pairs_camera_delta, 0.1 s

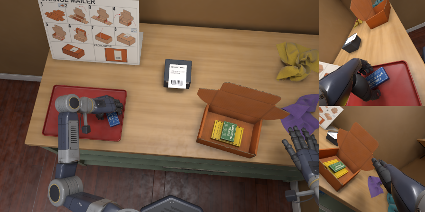R 447 178 868, 1 9 100, 4 -100 9, 28, tips 55 104 75, 27 143 97, 5 150 106, -18 144 97, -40 123 85. L -213 40 1104, -1 35 94, -93 34 -13, 62, tips 15 -10 124, 21 -86 125, 4 -87 125, -13 -87 122, -28 -87 109. Base. Camera 1941, 1 -35 -94

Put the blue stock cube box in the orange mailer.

R: position x=+0 y=+0 z=+0 grip=-1 thumb thumb_x=-1 thumb_y=+0 thumb_z=+0 index index_x=+0 index_y=+0 index_z=+0 middle middle_x=+0 middle_y=+3 middle_z=-4 ring ring_x=+0 ring_y=+0 ring_z=+0 little little_x=+0 little_y=+0 little_z=+0 | L: position x=-4 y=+4 z=+8 rotation rx=+0.1 ry=-0.1 rz=+0.0 grip=-16 thumb thumb_x=+0 thumb_y=-7 thumb_z=+0 index index_x=+0 index_y=+5 index_z=+0 middle middle_x=+0 middle_y=+4 middle_z=+0 ring ring_x=+0 ring_y=+2 ring_z=+0 little little_x=+0 little_y=+0 little_z=+0 | base forward=+0 left=+0 turn_left=+0.0
